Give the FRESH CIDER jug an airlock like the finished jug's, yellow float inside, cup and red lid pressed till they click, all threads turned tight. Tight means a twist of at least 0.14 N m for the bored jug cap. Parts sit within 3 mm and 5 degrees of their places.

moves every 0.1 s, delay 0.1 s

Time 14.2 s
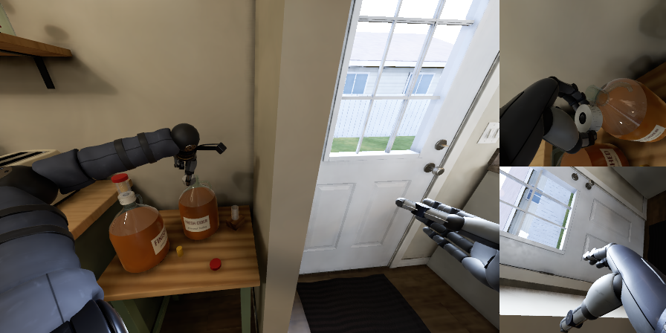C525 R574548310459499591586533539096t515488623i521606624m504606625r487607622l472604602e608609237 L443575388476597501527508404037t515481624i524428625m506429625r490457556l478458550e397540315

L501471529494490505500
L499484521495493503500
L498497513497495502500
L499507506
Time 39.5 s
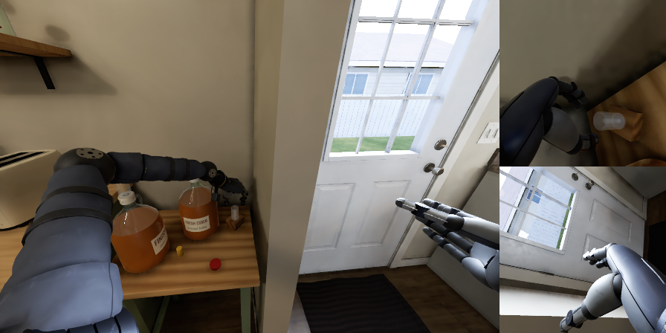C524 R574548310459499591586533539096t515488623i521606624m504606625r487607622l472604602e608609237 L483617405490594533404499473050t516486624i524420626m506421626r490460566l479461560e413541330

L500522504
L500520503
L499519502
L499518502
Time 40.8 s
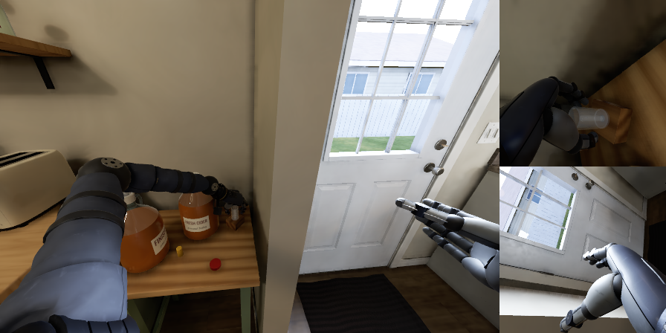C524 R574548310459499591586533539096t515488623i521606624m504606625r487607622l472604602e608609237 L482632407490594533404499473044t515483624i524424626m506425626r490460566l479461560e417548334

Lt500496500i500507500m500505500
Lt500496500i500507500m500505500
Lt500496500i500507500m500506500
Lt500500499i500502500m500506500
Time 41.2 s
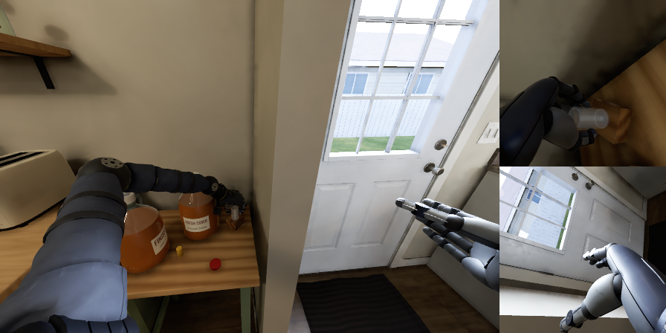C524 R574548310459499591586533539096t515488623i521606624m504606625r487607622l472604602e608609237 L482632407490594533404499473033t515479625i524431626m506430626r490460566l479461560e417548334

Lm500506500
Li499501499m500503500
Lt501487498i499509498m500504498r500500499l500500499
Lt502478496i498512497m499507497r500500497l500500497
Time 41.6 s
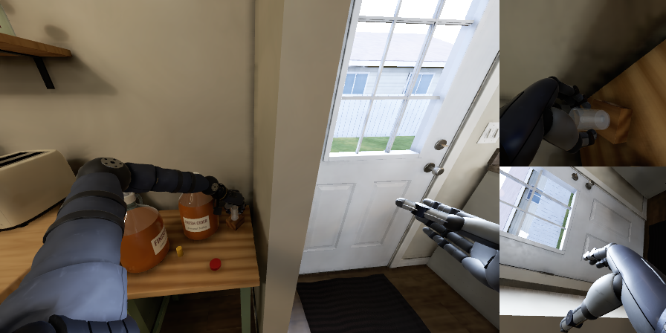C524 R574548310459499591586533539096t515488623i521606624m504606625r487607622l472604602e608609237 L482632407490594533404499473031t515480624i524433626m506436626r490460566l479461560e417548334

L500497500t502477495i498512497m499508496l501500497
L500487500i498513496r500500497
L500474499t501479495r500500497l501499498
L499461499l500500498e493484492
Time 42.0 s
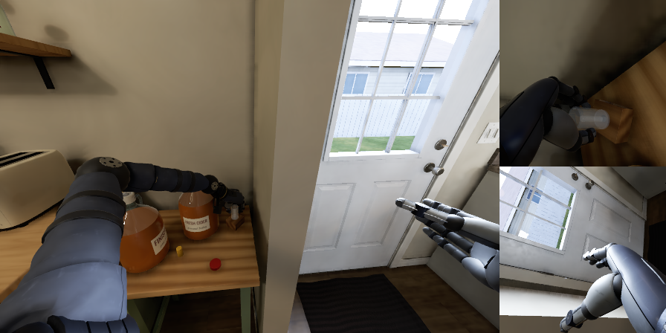C525 R574548310459499591586533539096t515488623i521606624m504606625r487607622l472604602e608609237 L482629407490594533404499473027t515477624i524434626m506436625r491460563l479461557e417547334

L498452499r500500497l500500498e491484490
L495450497499502499500r499500497l500500498e487488488
L490451496499503498500
L487451496500503498500t503476493i498514495m500509496r500499497l500499498
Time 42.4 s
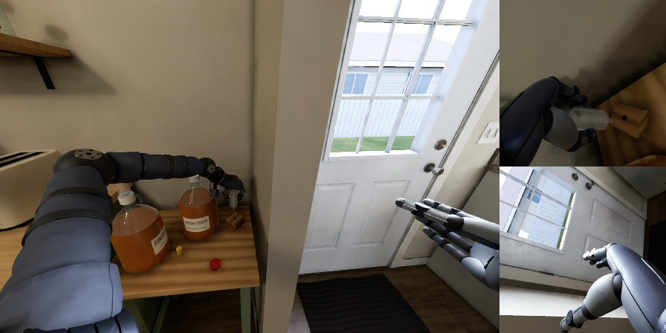C524 R574548310459499591586533539096t515488623i521606624m504606625r487607622l472604602e608609237 L481610406491594533403500474027t514477624i524434626m506436625r490460560l479460554e412541329

L485451495500504498500t503473492i498516495m500511495l500499498
L485451495500504498500t504471491i497517495m500512495r500499498
L485452495500504498500r499499499l500499498
L484452495500504498500
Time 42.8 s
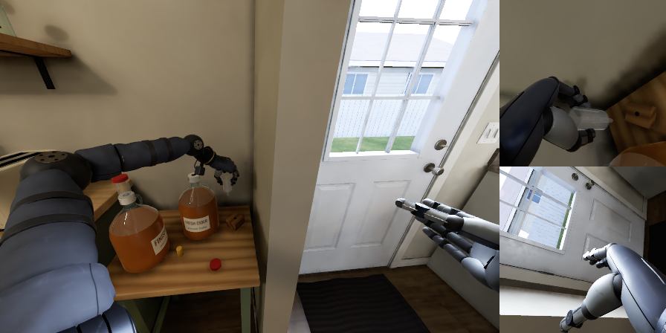C524 R574548310459499591586533539096t515488623i521606624m504606625r487607622l472604602e608609237 L476591405496594533402503479026t514477624i525435626m506437625r490459557l478459552e405540323

L481453495500504499500m500511495r500499499
L476456496500504500500
L470461496499503501500
L464467497499502502500
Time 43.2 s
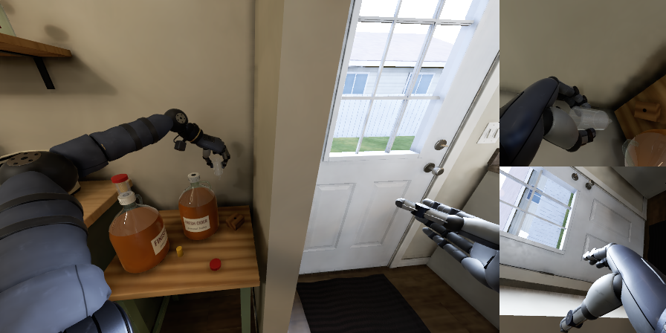C524 R574549310459499591586533539096t515488623i521606624m504606625r487607622l472604602e608609237 L468570402500594534401506485026t514477624i524434626m506437625r490458556l478458551e401539320

L461472499500502503500
L463478499500502504500
L469485499500501504500
L478497500
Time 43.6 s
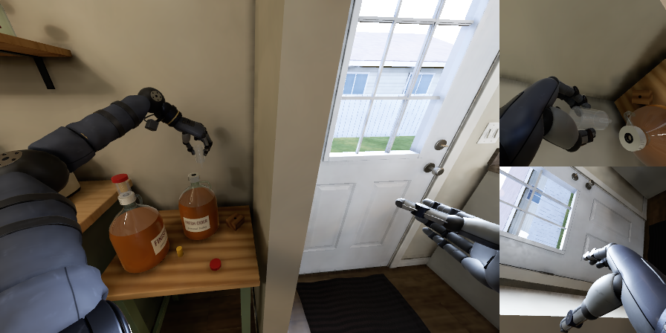C524 R574548310459499591586533539096t515488623i521606624m504606625r487607622l472604602e608609237 L450555401499594534401502489026t514477624i524434626m506437625r490458556l478458551e400537317

L486508500500500502500t503474492i498516495m499509496r499499500
L493515500t502479495i499513496m499507498
L497517500
L499511500i498513496
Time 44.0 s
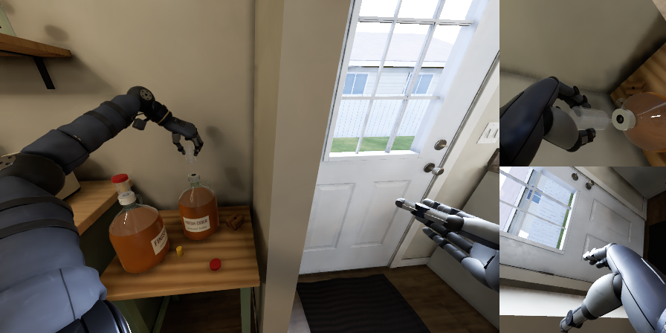C524 R574548310459499591586533539096t515488623i521606624m504606625r487607622l472604602e608609237 L443557401496594534401500490026t514477624i524434626m506437625r490457556l478458551e398540316

Lm500508497
L501500499
hold
L500501500
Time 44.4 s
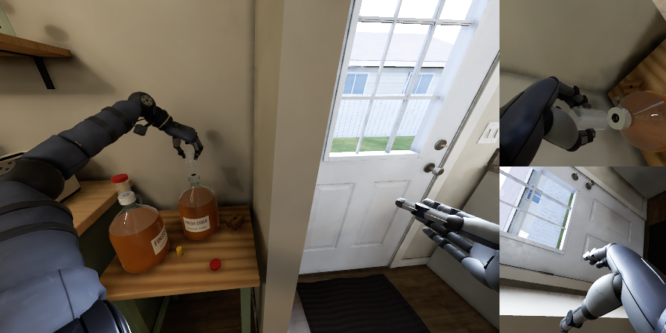C524 R574548310459499591586533539096t515488623i521606624m504606625r487607622l472604602e608609237 L442559401496594534401500489027t514477624i524434626m506436625r489457556l478458551e397542316

L501505500499500499500
L502509499498500497500
L502511499
L501510500
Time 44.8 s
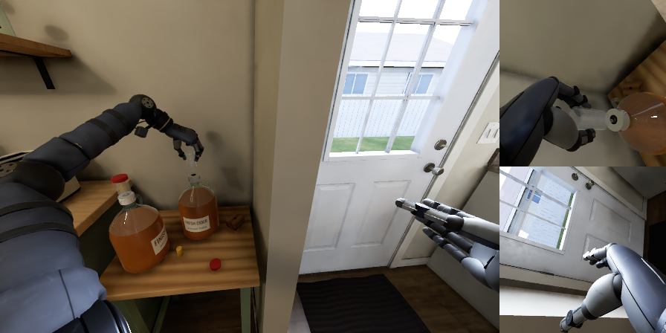C524 R574548310459499591586533539096t515488623i521606624m504606625r487607622l472604602e608609237 L443561401497594533401501489027t514477624i524434626m506436625r489457556l478458551e396543316

L500506500
hold
Lt504479494
hold
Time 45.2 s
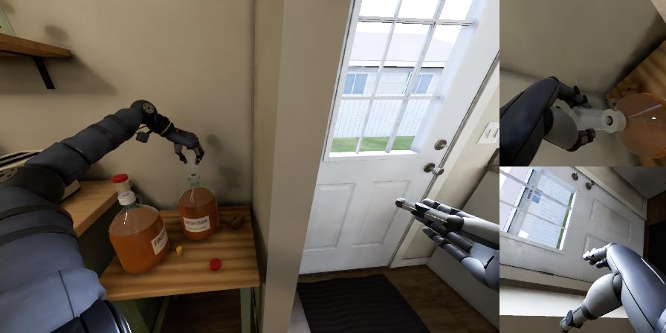C524 R574549310459499591586533539096t515488623i521606624m504606625r487607622l472604602e608609237 L443565401498595532401502489027t514477624i524434626m506436625r489457556l478458551e396545316

Lt504475493i497515495m500509496
L500502500t504471491i497518494m500511495
L500504500t504470490m500512495
L500506500
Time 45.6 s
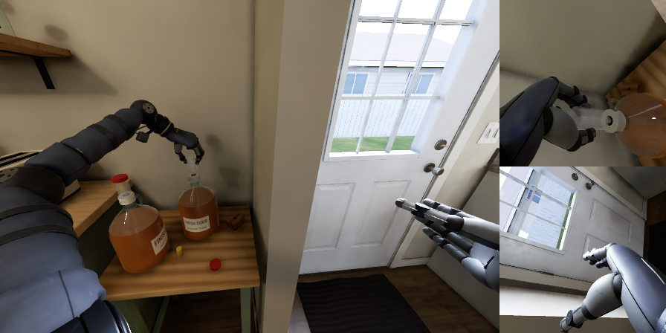C524 R574549310459499591586533539096t515488623i521606624m504606625r487607622l472604602e608609237 L443565401499595532401502489026t515477624i524434626m506437625r489457556l478458551e396545316

L500506500
L500506499
L500505499
L500505500
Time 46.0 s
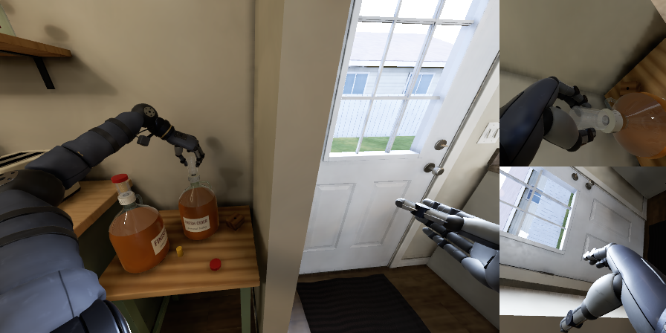C524 R574549310459499591586533539096t515488623i521606624m504606625r487607622l472604602e608609237 L443567401498595532401502489026t515477624i524434626m506437625r489457556l478458551e395547316

L500505500
L500505500
L500505500
L500507499t504468489i497520493
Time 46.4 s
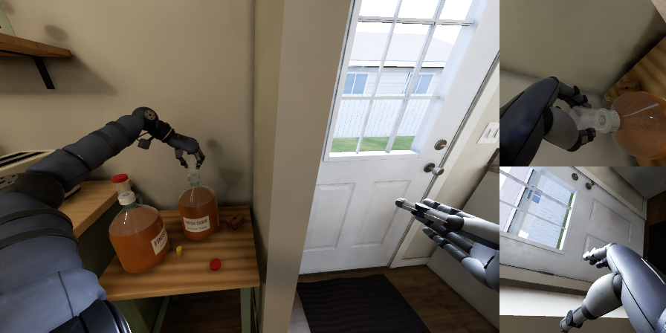C524 R574549310459499591586533539096t515488623i521606624m504606625r487607622l472604602e608609237 L443570401499595532401502489026t515476624i524434626m506437625r489457556l478458551e395548316

L500509500t505464486i496521492m499515493
L500511500t507461484i496523491m499517492
L499512500t508459483i496524491m499518492
L499514501t509459482i497523491
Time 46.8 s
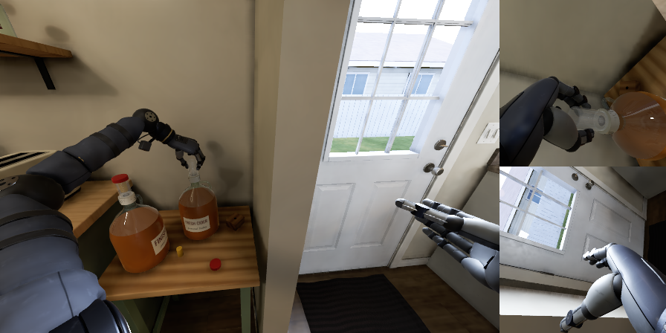C524 R574549310459499591586533539096t515488623i521606624m504606625r487607622l472604602e608609238 L443571401499594533401502489025t512476624i524435626m506437625r489457556l478458551e394550316

L499516501t510459482m500517492
L499518500t508459482m500518491
L499519500
L499521500
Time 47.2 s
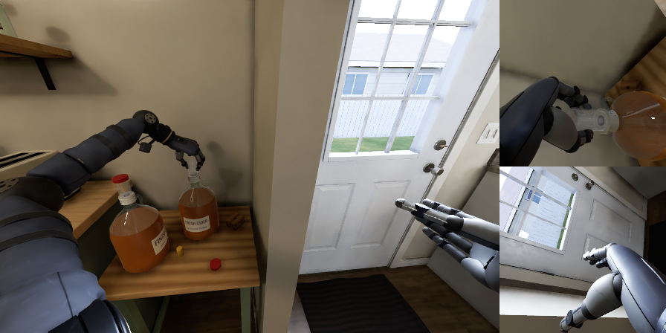C524 R574549311459499591586533539096t515488623i521606624m504606625r487607622l472604602e608610238 L443571401499594534401503489025t510477624i525437625m506437624r489457556l478458551e394550316

L498522500
L499500502500500500500
hold
hold
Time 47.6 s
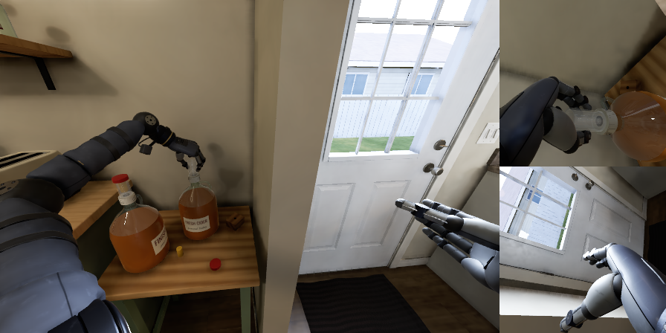C524 R574549310459499591586533539096t515488623i521606624m504606625r487607622l472604602e608609237 L443572401499594534401503489024t507477623i525437625m505438624r489457556l478458551e393551316

hold
hold
hold
Lt505476493i497512496m500509496
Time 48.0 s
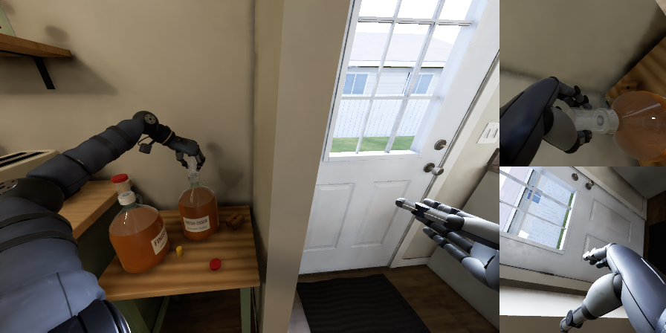C524 R574548310459499591586533539096t515488623i521606624m504606625r487607622l472604602e608609237 L443572401500594534401504489024t508476623i526437625m506438624r489457556l478458551e394551315

Lt500498500i500501500m500501500
Lt500501500i500499500m500499500
L500498501t500502500i500498500m500498500
L499487500t500503500i500497500m500497500
L499473498t502505500i500492500m500493500r500501502l500501501
L499465495t504506500i499489499m500489500r501503503l500501503
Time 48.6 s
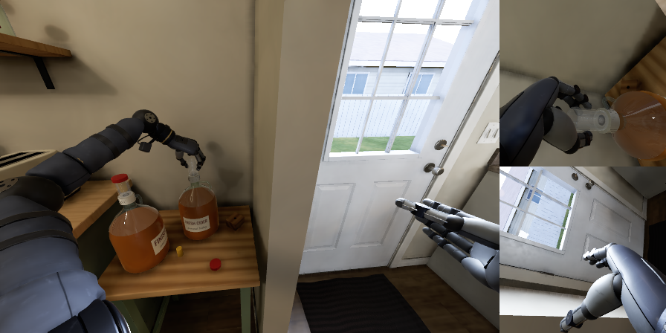C525 R574548310459499591586533539096t515488623i521606624m504606625r487607622l472604602e608609237 L443570401499594534401503489030t508479623i526434625m506435624r489457556l478458551e394549315

L499467492500499500500t505503501i498491500m500491501r500502506l501502506
L497480488499498500500t505500501i498496500r500500504l500500504
L496497483499496499500r500500503l500500502
L494515476499494499500t502498500r500500502l500500502
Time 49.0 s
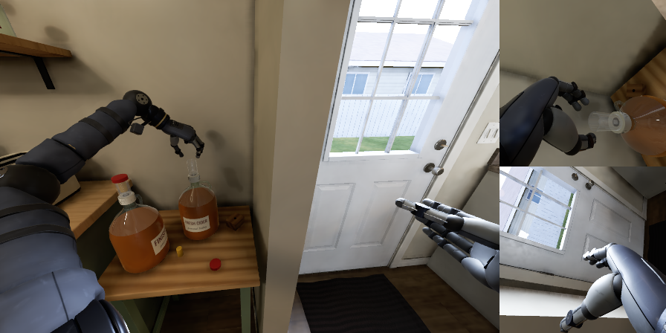C524 R574548310459499591586534539096t515488623i521606624m504606625r487607622l472604602e607609237 L442557398499594534401503487045t513484624i524423625m506425625r490459561l478460556e395544315

L493527470498492499500r500500502
L494533466498491499500r500500502
L494536464498491499500r500500502l501500502e505578494
L493537463498490498500r500500502e508569487
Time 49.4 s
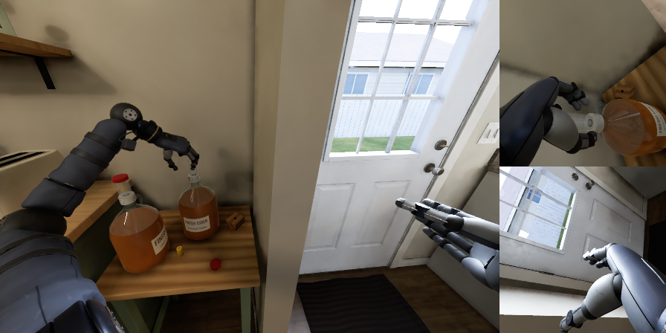C524 R574548310459499591586533539096t515488623i521606624m504606625r487607622l472604602e608609237 L440565387497595532403505478043t514483624i524424625m506424625r490459563l478460557e391571313

L492538463497489499500
L492541466497489500500l500501501
L493545471498488500500e502543465
L493549479498487501500e500536460
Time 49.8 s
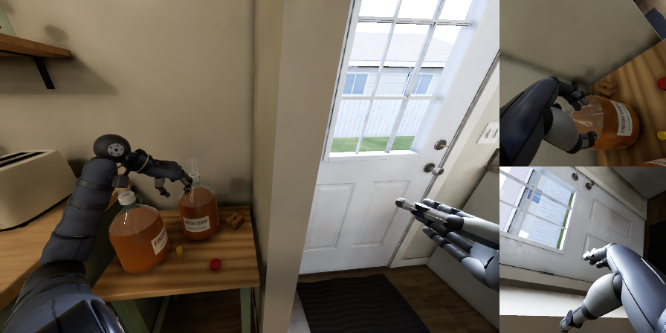C524 R574548310459499591586533539096t515488623i521606624m504606625r487607622l472604602e608609237 L437581371495595530408507462043t514482624i524424625m506424625r490459566l479460559e395600305

L494551487498486502500e505533463
L496552496498485502500
L497553501498485503500
L497551503498486503500
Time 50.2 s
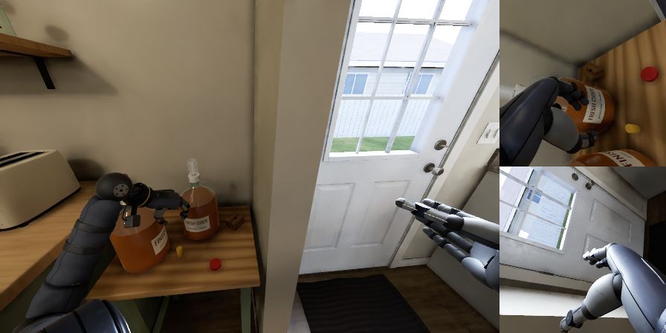C524 R574548310459499591586533539096t515488623i521606624m504606625r487607622l472604602e608609237 L434603363488596526418504444043t514482624i524424625m506424625r490459566l478461560e397615288

L497547503499489503500
L498536503500494502500
L499524502
L499512501500499500500
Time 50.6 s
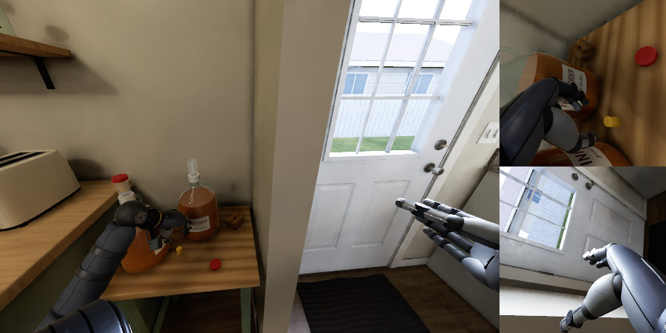C524 R574548310459499591586533539096t515488623i521606624m504606625r487607622l472604602e608609237 L432625364479596520430500429043t514482624i524424625m506424625r490459566l478461560e401623278

hold
hold
hold
hold
L500509500
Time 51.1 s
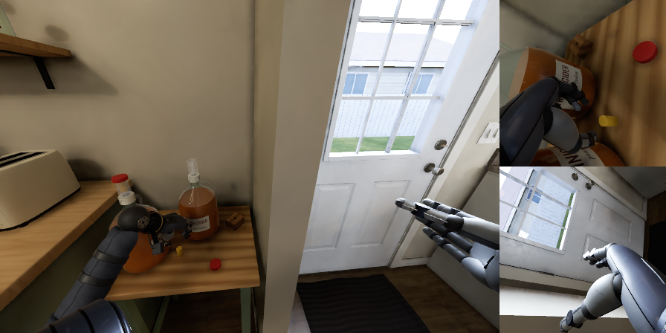C524 R574548310459499591586533539096t515488623i521606624m504606625r487607622l472604602e608609237 L432630364479596520431500428043t514482624i524424625m506424625r490459566l478461560e402624276

L500519500500501500500
L500522501
L500520501
L499517501
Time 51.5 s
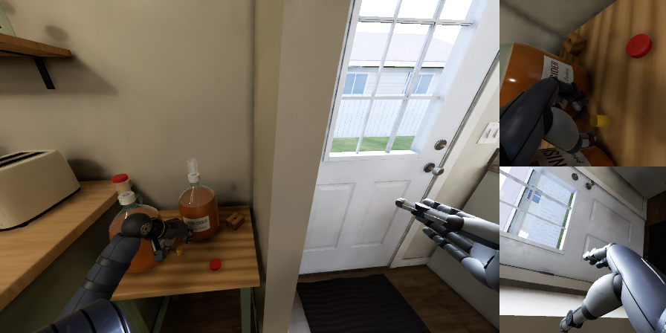C524 R574548310459499591586533539096t515488623i521606624m504606625r487607622l472604602e608609237 L432637365479596520430500429043t514482624i524424625m506424625r490459566l478461560e403626273

L499513501
L499507500
hold
L500500500
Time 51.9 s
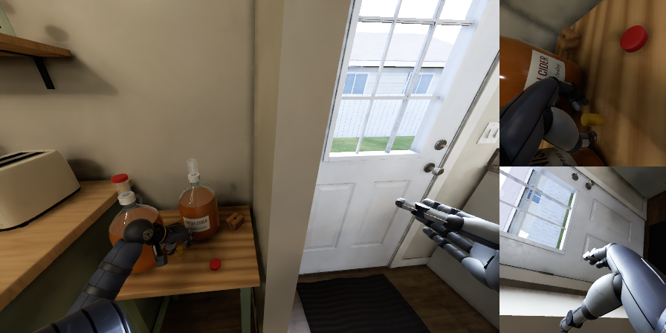C524 R574548310459499591586533539096t515488623i521606624m504606625r487607622l472604602e608609237 L431642365479596520430500429043t514482624i524424625m506424625r490459566l478461560e404627271

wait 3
Lt501495500i500505500m501505500
hold
Li500505500m500505500
Lt500496500i500505500m500505500
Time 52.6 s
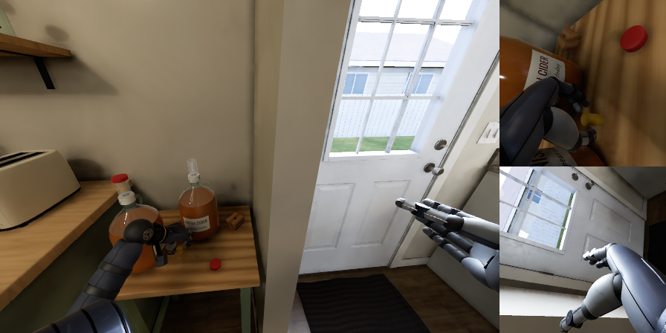C524 R574548310459499591586533539096t515488623i521606624m504606625r487607622l472604602e608609237 L431642365479596520430500429036t515479624i524427625m507428625r490459566l478461560e404627271

Li500505500m500505500
Lt500496500i500505500m500505500
Lt500496500i500505500m500505500
Lt500496500i500505500m500505500
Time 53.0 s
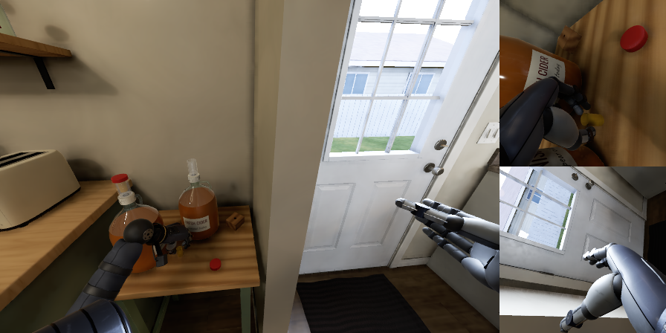C524 R574548310459499591586533539096t515488623i521606624m504606625r487607622l472604602e608609237 L431642365479596520430500429025t515475624i524434625m506434625r490459566l478461560e404627271

Lt500496500i500505500m500505500
Lt500496500i500505500m500506500
Lt500496500i500505500m500506500
Lt500501500i499500500m500506500
